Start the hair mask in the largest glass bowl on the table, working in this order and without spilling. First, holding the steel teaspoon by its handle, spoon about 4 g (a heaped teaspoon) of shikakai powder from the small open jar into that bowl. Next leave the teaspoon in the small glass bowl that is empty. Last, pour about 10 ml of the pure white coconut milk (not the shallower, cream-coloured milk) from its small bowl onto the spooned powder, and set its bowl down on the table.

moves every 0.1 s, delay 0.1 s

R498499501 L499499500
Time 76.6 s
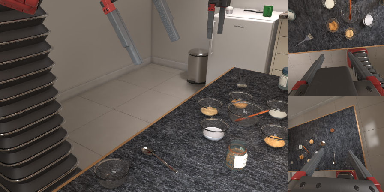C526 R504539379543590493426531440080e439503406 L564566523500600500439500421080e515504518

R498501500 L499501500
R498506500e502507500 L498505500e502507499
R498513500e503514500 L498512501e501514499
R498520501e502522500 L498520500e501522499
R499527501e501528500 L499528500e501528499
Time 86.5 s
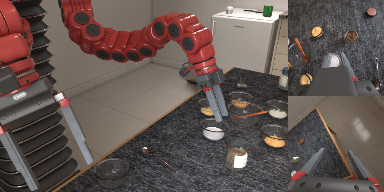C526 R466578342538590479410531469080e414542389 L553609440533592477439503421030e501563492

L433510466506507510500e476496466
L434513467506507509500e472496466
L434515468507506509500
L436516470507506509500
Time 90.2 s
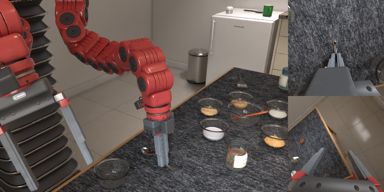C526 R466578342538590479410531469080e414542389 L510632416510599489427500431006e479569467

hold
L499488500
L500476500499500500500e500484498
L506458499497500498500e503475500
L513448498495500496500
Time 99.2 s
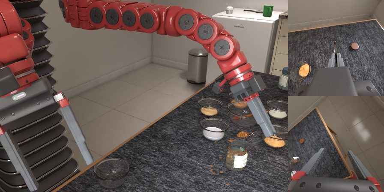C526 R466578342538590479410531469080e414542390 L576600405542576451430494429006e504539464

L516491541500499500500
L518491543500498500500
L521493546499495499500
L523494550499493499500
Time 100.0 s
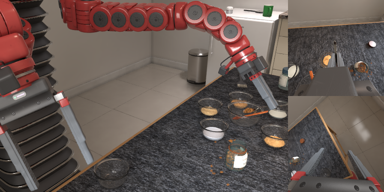C526 R466578342538590479410531469080e414542390 L590596435549575456439494421006e508540479

L526502557499487499500
L526502557499487499500
L526501557499487499500
L525501555499488498500
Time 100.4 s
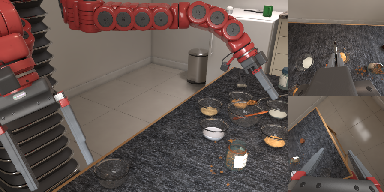C526 R466578342538590479410531469080e414542390 L599598453555575463450494413006e511541487

L518500546498490494500
Re502501500 L514496538496491490500e491520517
Re503499503 L520481535497492486500e492532522
L521474528497493486500e498543530
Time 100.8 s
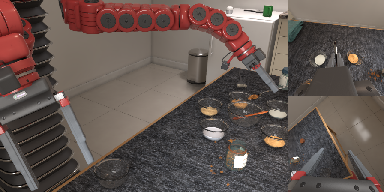C526 R466578342538590479410531469080e414542390 L605598468564570468460494408006e512543493

L509484511498498490500e501551537
L486509491497503497500e497556540
R499499501 L477520485497505499500e495548534
L480518488497504499500e494535526
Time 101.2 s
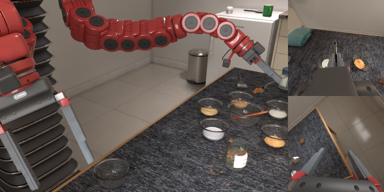C526 R466578342538590479410531469080e415541391 L608593472572562469463496407006e511558504

L489507496497502497500
L494500499497501495500
L494499502496500491500e493524522
R499499501 L493496503495500486500e487530529
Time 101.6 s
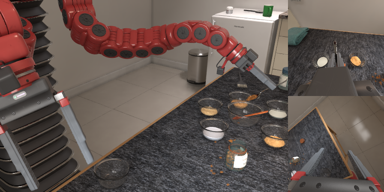C526 R466578342538590479410531469080e415541391 L604597470573558465461495408006e509567512

Re502500500 L490496504493501483500e484535533
Re501501500 L489494503492501481500e482536531
R499499501e502501500 L488495504492501481500e481536528
L487493503492501480500e480537523
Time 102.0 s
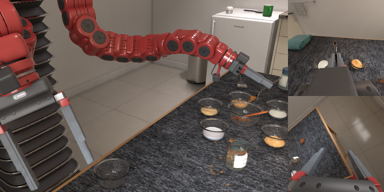C526 R466578342538590479410531469080e415541391 L601596471583541462460497408006e504577522

L487492505492501480500e479536520
L486493505492501480500e479535515
L486493505492501481500
L487493504493501482500
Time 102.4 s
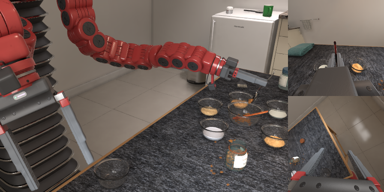C526 R466578342538590479410531469080e415541391 L597594472589519459459498409006e497588529

L490494502495501487500
hold
hold
hold
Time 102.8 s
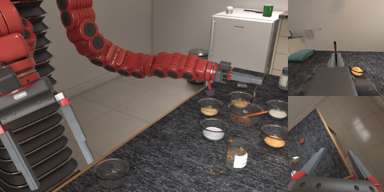C526 R466578342538590479410531469080e415541391 L594592473591505458458499409006e492597530

hold
hold
hold
hold
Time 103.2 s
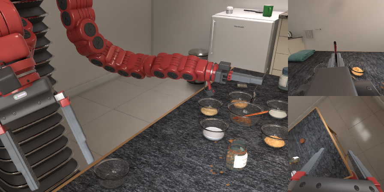C526 R466578342538590479410531469080e415541391 L594593473591505458458499409006e492598530

L495492492
L491485482
L484479466500502501500
L478477454500503501500
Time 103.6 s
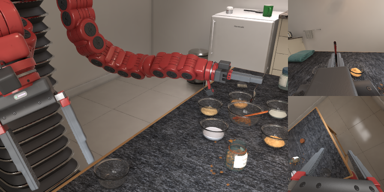C526 R466578342538590479410531469080e415541391 L593590470591505458458499409006e492598529

L473480444501506502500
L470485439502507503500
L470493437502509504500
L468495435502510504500
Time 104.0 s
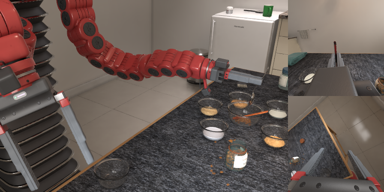C526 R466578342538590479410531469080e415541391 L585585452588508453453499412006e491596519

L468497436502510505500
L468497436503510505500
L468497436502510505500e498487461
L469497437502510504500
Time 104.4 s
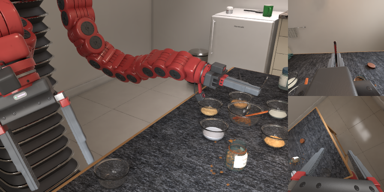C526 R466578342538590479410531469080e415541391 L575584430582514444443498418006e490593507

L474502445502509504500
L481509455502507503500
L490516468
L497519480501503501500
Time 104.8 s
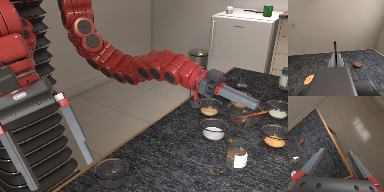C526 R466578342538590479410531469080e415541391 L568586413575518437436497423006e489590496

L500515490
L500506496
hold
hold
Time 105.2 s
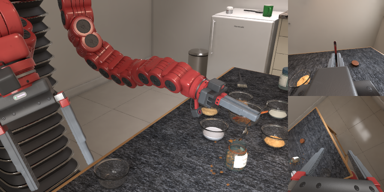C526 R466578342538590479410531469080e415541391 L567590408574519435435498424006e488591491

hold
hold
hold
L501499502
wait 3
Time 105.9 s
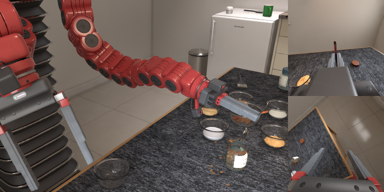C526 R466578342538590479410531469080e415541391 L568590409574519435435498424006e488591491

hold
L498501503497499497500
L496504505495499495500
L494507506494500493500
L493508506494500492500
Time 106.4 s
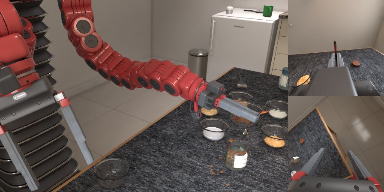C526 R466578342538590479410531469080e415541391 L567591410575514436435497424006e487593492

L494510505495500493500
L494511504495500494500
L495512503496500495500
L495512503497501496500
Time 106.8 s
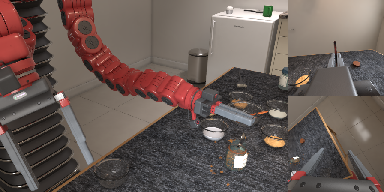C526 R466578342538590479410531469080e415541391 L566595411576505435435498424006e483600493

L497513503
L498512502
L499513501
L500514500500500501500
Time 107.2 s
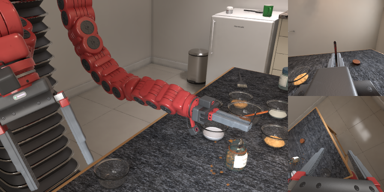C526 R466578342538590479410531469080e415541391 L565600411576502435435498424006e479604493

L501515499502500503500
L501515499503500504500
L502514500505500506500
L502511500506500508500
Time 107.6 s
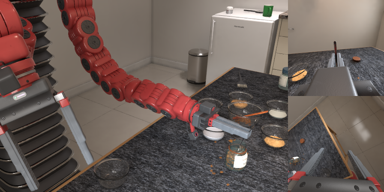C526 R466578342538590479410531469080e415541391 L565605411575505435435498424006e479605492

L502508499507500509500
L502506499507500510500
L502504499507500510500e514477498
L501503499508500510500
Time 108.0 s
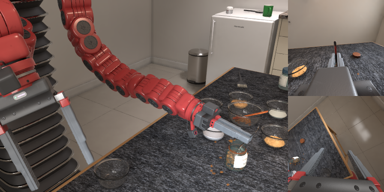C526 R466578342538590479410531469080e415541391 L566608411574518435435497424006e483601493

L501501499508500510500
L501501499508500510500
L502500498507500510500
L503498498507500510500
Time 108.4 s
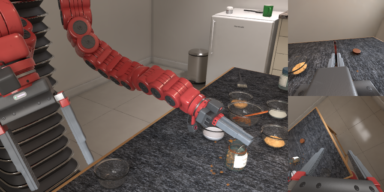C526 R466578342538590479410531469080e415541391 L567610410571532438435496424006e487594493

L504494497507500509500
L504493497507500509500
L504490496506500508500
L504488497505500506500
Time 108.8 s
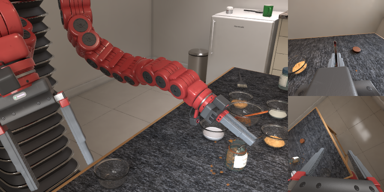C526 R466578342538590479410531469080e415541391 L568609409568544441436495424006e490588488

L504485498
L503486499
L503485499501500502500
L503485498502500503500
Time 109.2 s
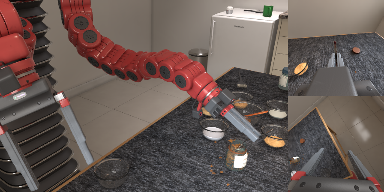C526 R466578342538590479410531469080e415541391 L569605408566548442436495424006e492583485

L505488497504499505500
L505492497506499507500
L505496497507499509500
L505497497507500509500
